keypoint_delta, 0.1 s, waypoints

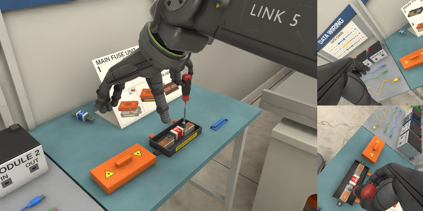R 95 406 851, 30 93 22, -74 38 -55, 27, tips 12 20 104, 17 60 105, 3 59 105, -11 54 102, -23 56 92. L -35 223 358, 0 100 0, 89 0 -46, 81, tips 13 10 103, 18 -89 104, 3 -90 105, -11 -90 102, -24 -88 86. Base. Camera 648, 0 51 86, 100 1 0

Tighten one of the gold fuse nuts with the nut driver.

R493500545505504377519493450t501515496i499490498m500493498r500501500l500500500 L500500500500500500500500500 B500500500
